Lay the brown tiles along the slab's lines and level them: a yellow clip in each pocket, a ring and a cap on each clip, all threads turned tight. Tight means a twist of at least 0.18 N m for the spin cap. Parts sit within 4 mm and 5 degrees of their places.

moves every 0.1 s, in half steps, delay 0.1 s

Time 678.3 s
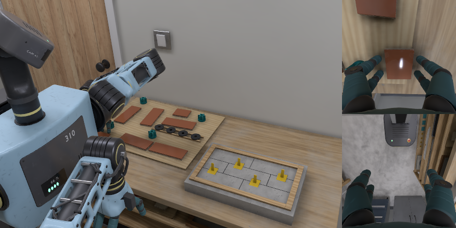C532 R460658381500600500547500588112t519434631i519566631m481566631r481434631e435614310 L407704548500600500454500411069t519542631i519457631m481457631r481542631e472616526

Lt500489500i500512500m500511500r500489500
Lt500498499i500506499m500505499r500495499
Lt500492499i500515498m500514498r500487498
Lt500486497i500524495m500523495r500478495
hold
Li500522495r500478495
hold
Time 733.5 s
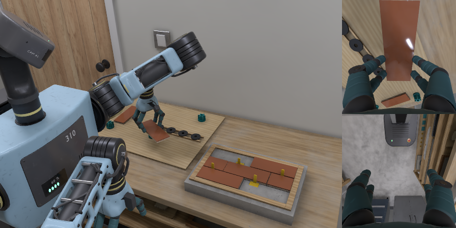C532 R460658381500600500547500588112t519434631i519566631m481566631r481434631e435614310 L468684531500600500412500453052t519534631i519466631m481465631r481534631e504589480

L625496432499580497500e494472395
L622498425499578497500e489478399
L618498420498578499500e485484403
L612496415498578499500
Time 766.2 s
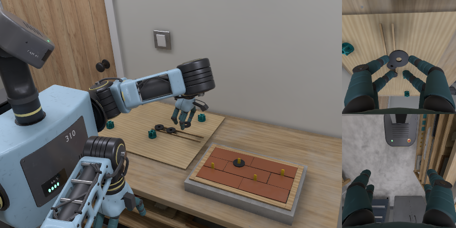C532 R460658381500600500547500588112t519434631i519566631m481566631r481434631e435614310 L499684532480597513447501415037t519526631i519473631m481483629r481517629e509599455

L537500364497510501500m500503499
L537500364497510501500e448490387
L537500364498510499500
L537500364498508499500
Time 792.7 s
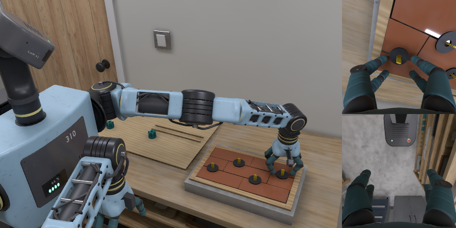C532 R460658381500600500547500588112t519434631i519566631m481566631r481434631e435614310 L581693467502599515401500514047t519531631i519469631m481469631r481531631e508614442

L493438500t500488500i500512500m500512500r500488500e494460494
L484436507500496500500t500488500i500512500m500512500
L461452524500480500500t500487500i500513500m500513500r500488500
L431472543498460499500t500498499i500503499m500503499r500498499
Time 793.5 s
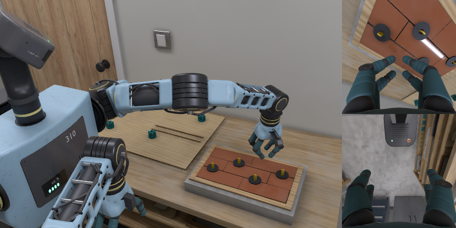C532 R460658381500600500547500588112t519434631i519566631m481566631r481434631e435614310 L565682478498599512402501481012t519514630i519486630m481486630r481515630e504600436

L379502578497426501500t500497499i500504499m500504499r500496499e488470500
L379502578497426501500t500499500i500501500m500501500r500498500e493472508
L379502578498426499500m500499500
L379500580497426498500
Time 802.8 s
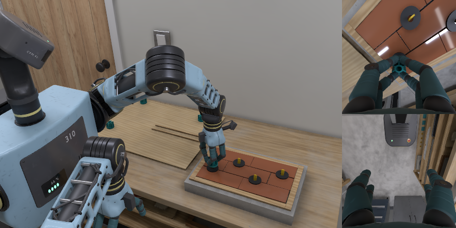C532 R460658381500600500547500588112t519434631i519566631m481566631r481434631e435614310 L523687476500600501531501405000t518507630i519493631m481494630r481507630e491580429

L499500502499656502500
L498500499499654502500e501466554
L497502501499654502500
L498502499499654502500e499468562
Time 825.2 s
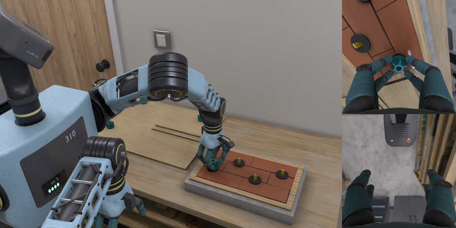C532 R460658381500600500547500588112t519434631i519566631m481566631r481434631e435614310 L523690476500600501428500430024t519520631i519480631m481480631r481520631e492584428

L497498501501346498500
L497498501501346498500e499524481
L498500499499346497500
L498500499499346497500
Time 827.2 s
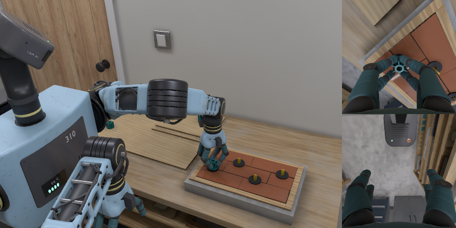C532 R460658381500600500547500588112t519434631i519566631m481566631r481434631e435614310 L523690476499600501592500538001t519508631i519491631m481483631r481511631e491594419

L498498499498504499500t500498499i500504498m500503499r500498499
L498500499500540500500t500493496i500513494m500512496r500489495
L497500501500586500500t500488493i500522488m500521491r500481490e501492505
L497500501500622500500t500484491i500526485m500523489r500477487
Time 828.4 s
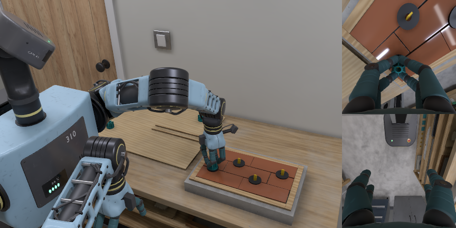C532 R460658381500600500547500588112t519434631i519566631m481566631r481434631e435614310 L523690476500600501526501403000t519505630i519493630m481492628r481506629e492590423

L495498501501642503500
L496498502499642502500e504478521
L495498501499642502500
L496498502499640502500e505474528
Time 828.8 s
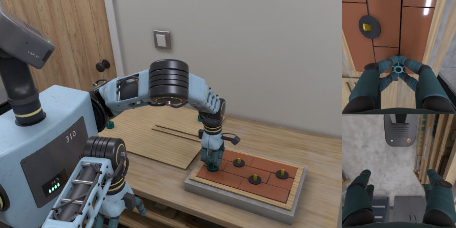C532 R460658381500600500547500588112t519434631i519566631m481566631r481434631e435614310 L523690476500600501447501415000t519505630i519493630m481492628r481506629e492586425

L496498502501642503500
L496498502502642501500e502474529
L497498501502638501500
L497498501500614500500
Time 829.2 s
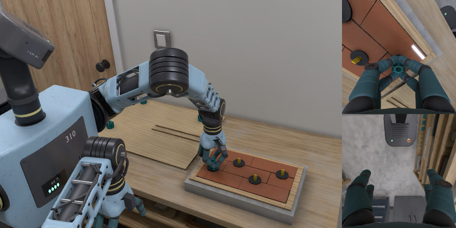C532 R460658381500600500547500588112t519434631i519566631m481566631r481434631e435614310 L523690476500600501402500481000t519505630i519493630m481492628r481506629e492582430

L499498502499584502500
L499498502499560502500e502488517
L499498502502550501500
L499498502502546501500
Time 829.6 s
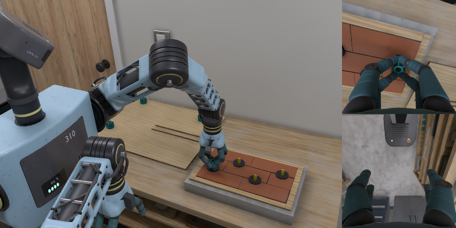C532 R460658381500600500547500588112t519434631i519566631m481566631r481434631e435614310 L523690476500600500405500530000t519505630i519493630m481492628r481506629e493579434

L499498502502546501500t499487493i500525485m500515492r500483490
L499498502500546500500
L499498502500546500500
L499498502500546500500
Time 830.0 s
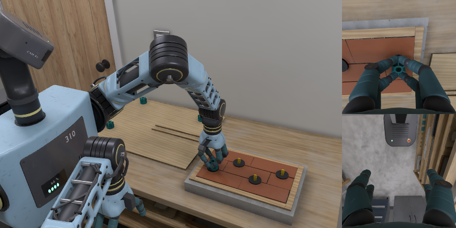C532 R460658381500600500547500588112t519434631i519566631m481566631r481434631e435614310 L523690476499600501415499552000t519505630i519493630m481492628r481506629e493577436

L500498500500546500500e500488516
L500498500500546500500
L500498500501546498500
L500498500501546498500
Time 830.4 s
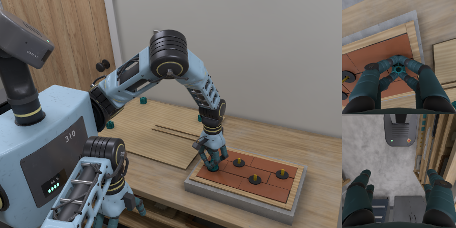C532 R460658381500600500547500588112t519434631i519566631m481566631r481434631e435614310 L523691476499600501434499575000t519505630i519493630m481492628r481506629e493575440

L500498500500546500500
L500498500502546501500
L499498502502546501500
L497498501500548500500
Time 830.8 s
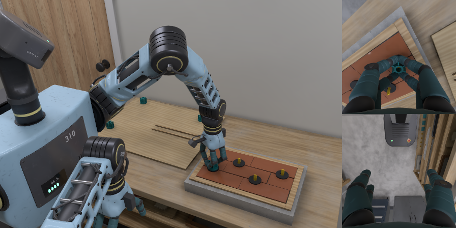C532 R460658381500600500547500588112t519434631i519566631m481566631r481434631e435614310 L523691476499600501456499590000t519505630i519493631m481494628r481507630e493574442

L497498501500546500500t500487493i500525485m500513493r500480489
L497498501500540500500
L497498501501530498500
L498498499501522498500
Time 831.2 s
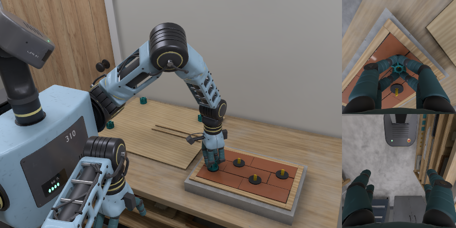C532 R460658381500600500547500588112t519434631i519566631m481566631r481434631e435614310 L523691476499600501478499598000t519503629i519491631m481495627r481508630e493573445

L497498501500498500500t499489494i500527484m500511494r500478488
hold
hold
hold
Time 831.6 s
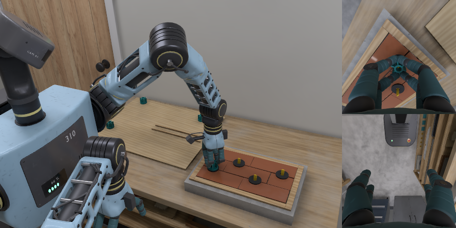C532 R460658381500600500547500588112t519434631i519566631m481566631r481434631e435614310 L523690476499600501479499598000t519503629i519491631m481495627r481508630e493572445

hold
Lt499491495i500524487m500509495r500481490
Lt500496498i500510495m500504498r500492496
Lt500501500i500499500m500499500r500501500
Lt500503500i500497500m500497500r500503500
Lt500505500i500496500m500495500r500505500
Lt500514501i500491500m500487502r500511500
Lt499516501i500491499m500482503r500508500
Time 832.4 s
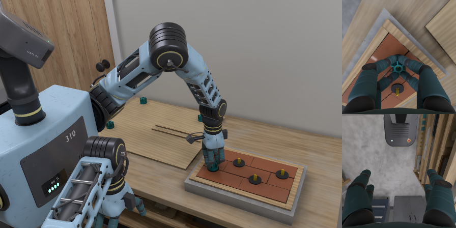C532 R460658381500600500547500588112t519434631i519566631m481566631r481434631e435614310 L523690477499600501479499598002t519506629i519487631m481493627r481511630e493572445

L497498498t499516501i500495500m500480504r500505501
Lt499509501m500482503
L497482498t500500501m500493502
L497462501t500498501i500504500m500502501r500497500
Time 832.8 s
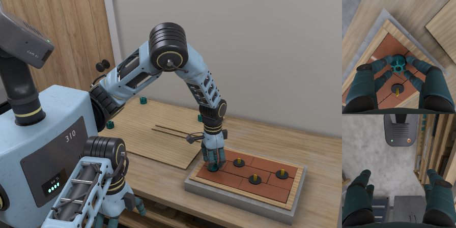C532 R460658381500600500547500588112t519434631i519566631m481566631r481434631e435614310 L523690476499600501479499598027t518523631i519480631m481475631r481519631e493572445

L496442502t500490500i500505500m500512500r500495500
L495436509500496500500t500495500i500505500m500513500r500495500
L495450532500476500500t500494500i500504500m500511500
L496470562500452500500t500497500m500506500r500498500
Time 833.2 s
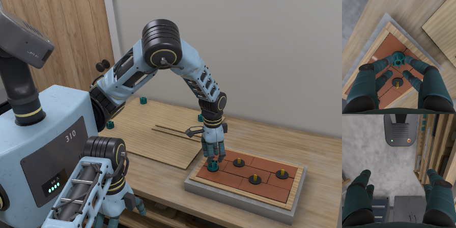C532 R460658381500600500547500588112t519434631i519566631m481566631r481434631e435614310 L523684477499600501479499598018t518518631i519484631m481478631r481516631e488569442

L497490593500428500500t500496499i500505499m500504499r500495499
L496500611500416500500t500498500i500501500m500502500r500499500e541524545
L494502617500408500500e546530552
L492502618501406498500e546534557
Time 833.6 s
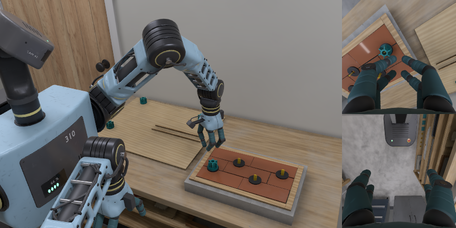C532 R460658381500600500547500588112t519434631i519566631m481566631r481434631e435614310 L523679490499600500447499585009t518513631i519488631m481487631r481512631e491571445

L492502618501406498500e545540554
L492502618503406499500r500501500e543544557
L493502616503406499500
L492504618503406499500
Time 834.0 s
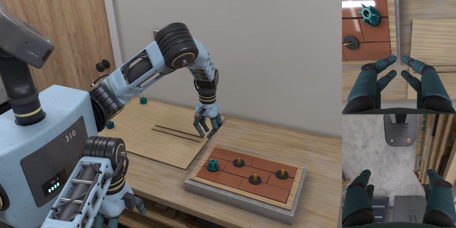C532 R460658381500600500547500588112t519434631i519566631m481566631r481434631e435614310 L522680509499600499411500545009t518513631i519487631m481487631r481512631e498576455

L493504616501406498500
L492502618501406498500
L493502616501406498500e519552578
L492502618503406499500e513554581
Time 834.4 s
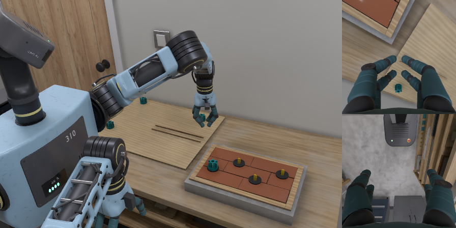C532 R460658381500600500547500588112t519434631i519566631m481566631r481434631e435614310 L521681529499600499400499491009t518513631i519487631m481487631r481513631e504585467

L493502616503406499500e506554585
L494502617503406499500
L494502617501406498500
L493504616502408497500
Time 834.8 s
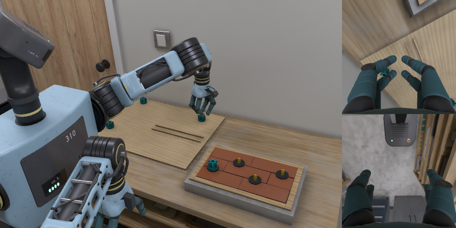C532 R460658381500600500547500588112t519434631i519566631m481566631r481434631e435614310 L520681549499600499420499441009t518513631i519487631m481487631r481513631e506595481

L493516607502416497500
L493530595503428499500
L495546569503450499500
L497556540
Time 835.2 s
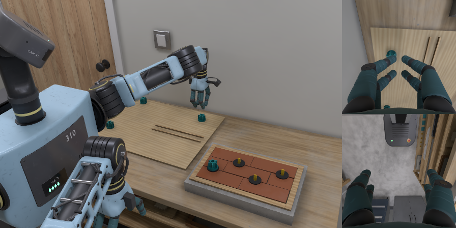C532 R460658381500600500547500588112t519434631i519566631m481566631r481434631e435614310 L519684568500600499458499409009t518513631i519487631m481487631r481513631e502606497

L499544518502490497500
L500526504
hold
hold
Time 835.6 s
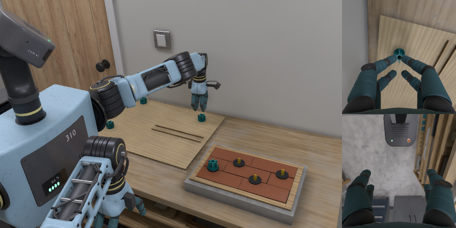C532 R460658382500600500547500588112t519434631i519566631m481566631r481434631e435614310 L519691573500600500469500405009t518513631i519487631m481487631r481513631e499612503

L497498498
hold
hold
L502518497e495506504
L506540494500498500500e493518512
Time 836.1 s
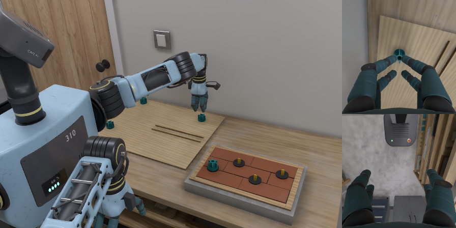C532 R460658381500600500547500588112t519434631i519566631m481566631r481434631e435614310 L519692573500600500469500405009t518513631i519487631m481487631r481513631e499612503

L504554493
L502554497
L498536499
hold
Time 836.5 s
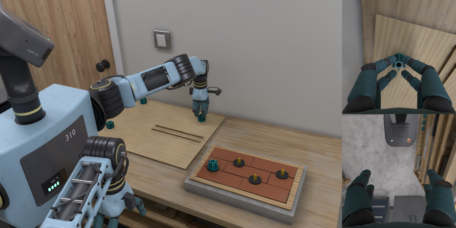C532 R460658381500600500547500588112t519434631i519566631m481566631r481434631e435613310 L520700573500600500470500405009t518513631i519487631m481487631r481513631e498615505

hold
L497498498t500495500i500505500m500506500r500495500
hold
Lt500494500i500505500m500506500
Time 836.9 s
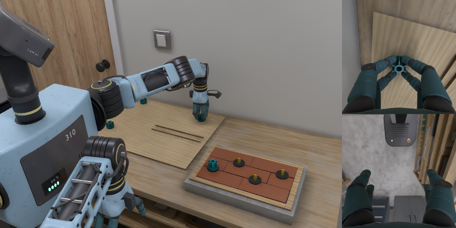C532 R460658381500600500547500588112t519434631i519566631m481566631r481434631e435613310 L520702573500600500470500405008t518512631i519488631m481488631r481512631e497617505

Lt500495500i500505500m500505500r500495500
Lt500499499i500502499m500502499r500499499
Lt500495497i500508496m500508496r500493497
Lt500492496i500514493m500514493r500487494
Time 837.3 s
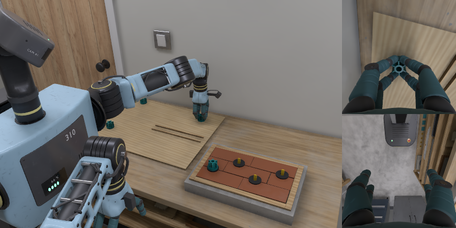C532 R460658381500600500547500588112t519434631i519566631m481566631r481434631e435613310 L520702573500600500470500405000t518507632i519491632m481492632r481509632e497617506

Lt500489495i500517492m500517491r500484492
Li500516492m500516492
hold
Lm500515492
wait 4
L498498496
hold
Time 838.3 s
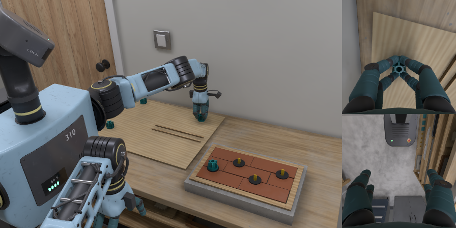C532 R460658381500600500547500588112t519434631i519566631m481566631r481434631e435613310 L520702573500600500470500405000t518506631i519493631m481494631r481508631e497617506

hold
hold
L497470498
L497438498
L500400493
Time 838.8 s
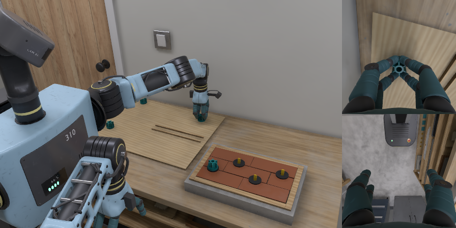C532 R460658381500600500547500588112t519434631i519566631m481566631r481434631e435613310 L520701572500600500470500405000t518506631i519493631m481494631r481508631e498616505

L503382479500496500500e520438461
L513396443500474500500e533436431
L522426406500448500500e541442401
L530460376500426500500e545458378
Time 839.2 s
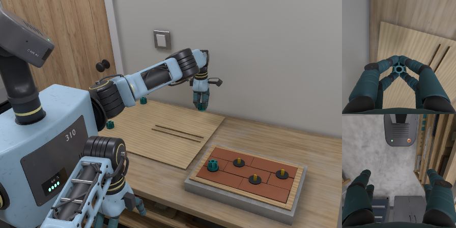C532 R460658381500600500547500588112t519434631i519566631m481566631r481434631e435614310 L521685569501600500473500404000t518506631i519493631m481494631r481508631e502607498

L535482363500416500500e539472372
L536494359499414502500e528480368
L534498358499412502500
L534500358498412499500
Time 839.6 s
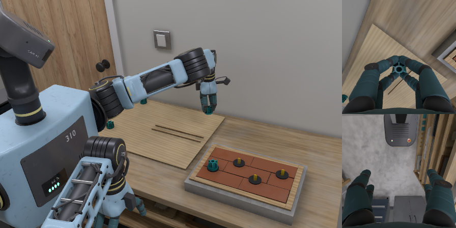C532 R460658381500600500547500588112t519434631i519566631m481566631r481434631e435614310 L527680548501600501517501401000t518506631i519493631m481494631r481508631e508600477

L535500356498412499500
L535500356498412499500
L535500356499412502500e483506382
L535500356499412502500e474504385
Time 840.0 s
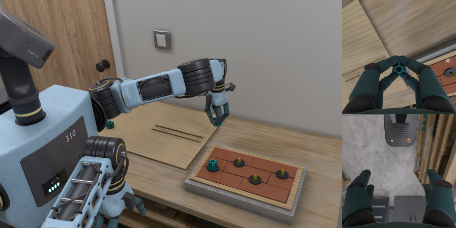C532 R460658381500600500547500588112t519434631i519566631m481566631r481434631e435614310 L534680525501600502563501422000t518506631i519493631m481494631r481508631e509600456

L537500357500412500500
L536500359500412500500
L536500359500412500500
L536500359498412499500
